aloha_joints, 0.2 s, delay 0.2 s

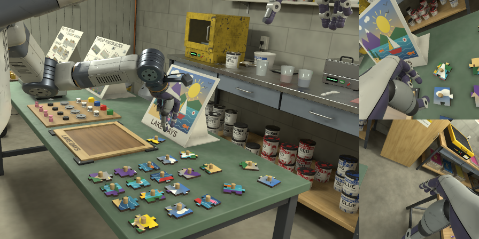R joints 110 17 -82 83 -106 91 -116, 608 -14 468, 0 0 -100, 100 0 0, 96, tips 15 -12 123, 21 106 124, 4 106 125, -13 107 122, -28 104 102. L joints 14 53 -16 111 21 -92 71, 508 438 120, 0 0 -100, -65 -76 0, 17, tips 15 -24 124, 16 -67 125, 6 -44 73, -10 -40 66, -21 -39 59. Torso joints 790. Camera 247 -568 478, 27 91 -31, 96 -26 7
[0.247, 0.922, -0.271, 1.929, 0.363, -1.614, 1.238, 0.17, 0.015, -0.024, 0.124, 0.016, -0.067, 0.125, 0.006, -0.044, 0.073, -0.010, -0.040, 0.066, -0.021, -0.039, 0.059, 1.926, 0.304, -1.423, 1.448, -1.852, 1.594, -2.022, 1.00, 0.015, -0.012, 0.123, 0.021, 0.106, 0.124, 0.004, 0.106, 0.125, -0.013, 0.107, 0.122, -0.028, 0.104, 0.102, 0.790]

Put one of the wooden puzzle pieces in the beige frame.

[0.250, 0.917, -0.274, 1.927, 0.356, -1.619, 1.244, 0.14, 0.015, -0.024, 0.125, 0.016, -0.070, 0.126, 0.006, -0.043, 0.075, -0.010, -0.040, 0.066, -0.021, -0.039, 0.060, 1.926, 0.305, -1.422, 1.449, -1.852, 1.593, -2.022, 1.00, 0.015, -0.012, 0.123, 0.021, 0.106, 0.124, 0.004, 0.106, 0.125, -0.013, 0.107, 0.122, -0.028, 0.104, 0.102, 0.790]
